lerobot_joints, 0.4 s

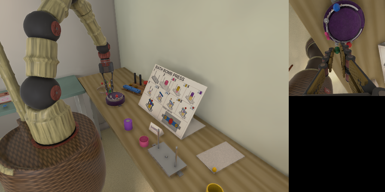R joints -35 26 21 96 -6 45 163, 483 288 127, -8 -15 -99, 84 -54 1, 15. Torso joints 260. Base. Camera -83 -667 687, 59 64 -50, 72 -69 -3
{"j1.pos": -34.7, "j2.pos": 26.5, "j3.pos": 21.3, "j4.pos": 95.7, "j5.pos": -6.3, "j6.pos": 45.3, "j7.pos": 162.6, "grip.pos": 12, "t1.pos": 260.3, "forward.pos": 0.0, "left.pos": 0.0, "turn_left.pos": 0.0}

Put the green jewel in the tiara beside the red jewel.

{"j1.pos": -34.7, "j2.pos": 27.9, "j3.pos": 22.5, "j4.pos": 95.5, "j5.pos": -6.5, "j6.pos": 42.5, "j7.pos": 163.0, "grip.pos": 0, "t1.pos": 260.2, "forward.pos": 0.3, "left.pos": 0.1, "turn_left.pos": 0.0}
